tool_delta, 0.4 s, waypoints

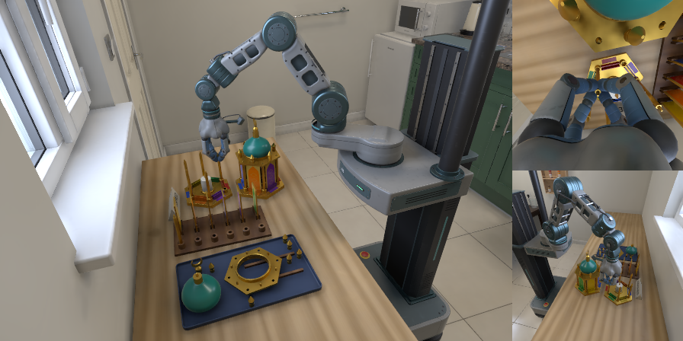R -181 601 1057, 0 100 0, -67 0 -74, 2, tips 0 -10 156, 11 0 156, 0 11 156, -10 0 156. Base. Camera 730, -4 54 84, 100 7 0

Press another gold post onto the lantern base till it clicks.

R500500508500500500498t500534472i452500449m500452449r548500448 B500500500
